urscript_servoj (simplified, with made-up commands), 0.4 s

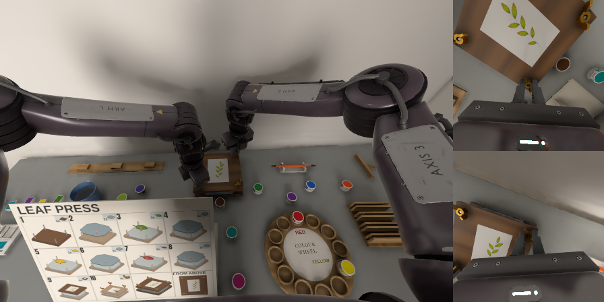R joints 103 11 -122 69 -60 17 -53, 609 -68 75, 12 5 -99, 41 -91 1, 13. L joints 107 21 -118 100 -66 12 108, 466 77 73, -1 0 -100, -86 -52 0, 13. Torso joints 690. Base. Camera 137 -5 600, 67 -4 -74, -6 -100 0
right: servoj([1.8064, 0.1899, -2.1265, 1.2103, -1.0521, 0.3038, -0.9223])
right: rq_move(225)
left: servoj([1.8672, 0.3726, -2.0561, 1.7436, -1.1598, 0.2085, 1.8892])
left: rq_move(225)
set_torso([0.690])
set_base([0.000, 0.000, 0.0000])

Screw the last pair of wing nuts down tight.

right: servoj([1.7244, 0.1035, -2.0172, 1.0287, -1.2615, 0.2608, -0.0890])
right: rq_move(254)
left: servoj([1.9826, 0.3062, -2.1991, 1.7684, -1.0188, 0.2873, 0.9953])
left: rq_move(255)
set_torso([0.689])
set_base([0.000, 0.000, -0.0002])
